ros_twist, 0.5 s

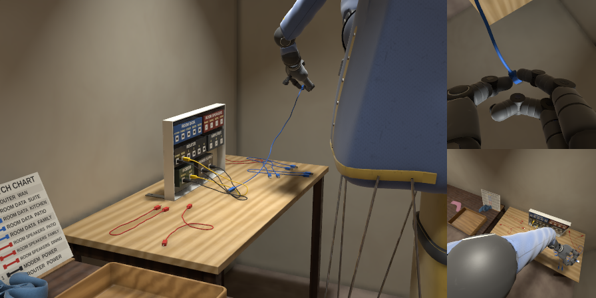R 241 -1170 1267, -20 -81 -55, 75 -49 45, 0, tips 0 -26 166, 15 1 171, -15 -25 119. Base. Camera 273 1406 1573, 12 -96 -23, -99 -13 0

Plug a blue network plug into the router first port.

twist: {linear: {x: 0.140, y: 0.129, z: 0.040}, angular: {x: -0.12, y: 0.03, z: 0.28}}
gripper: {position: 0.000}
thumb: {thumb_x: 0.000, thumb_y: 0.000, thumb_z: 0.000}
index: {index_x: 0.000, index_y: 0.000, index_z: 0.000}
middle: {middle_x: 0.000, middle_y: 0.000, middle_z: 0.000}
cmd_vel: {linear: {x: 0.000, y: 0.000}, angular: {z: 0.000}}
